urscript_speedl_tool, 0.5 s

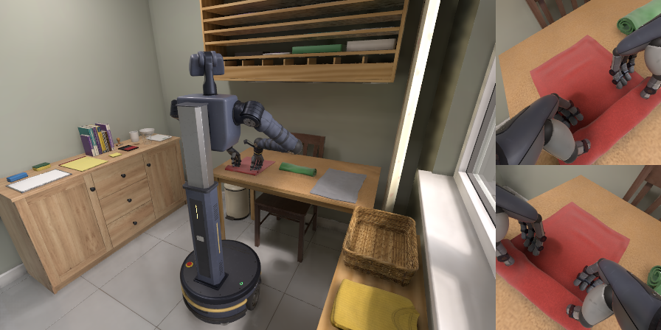R 10 716 1650, -36 91 -21, 32 33 89, 34, tips 15 21 125, 21 71 126, 4 70 126, -13 70 122, -29 73 110. L -110 716 1717, 0 91 -41, -62 -32 -72, 35, tips 15 -21 124, 21 -72 126, 4 -71 126, -14 -70 122, -28 -74 110. Base. Camera 788, -1 39 92, 100 3 0

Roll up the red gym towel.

speedl(in_tool([0.004, 0.010, -0.015, -0.42, -0.08, -0.10]), a=5) # right
rq_move(148) # right
set_thumb([0.000, 0.000, 0.000]) # right
set_index([0.000, 0.000, 0.000]) # right
set_middle([0.000, 0.004, -0.002]) # right
set_ring([0.001, 0.009, -0.001]) # right
set_little([0.003, 0.006, -0.001]) # right
speedl(in_tool([0.004, -0.011, -0.015, 0.42, -0.07, 0.09]), a=5) # left
rq_move(147) # left
set_thumb([0.000, 0.000, 0.000]) # left
set_index([0.000, 0.000, 0.000]) # left
set_middle([0.000, 0.000, 0.000]) # left
set_ring([0.001, -0.009, -0.001]) # left
set_little([0.000, -0.002, -0.001]) # left
set_base([0.000, 0.000, 0.000])
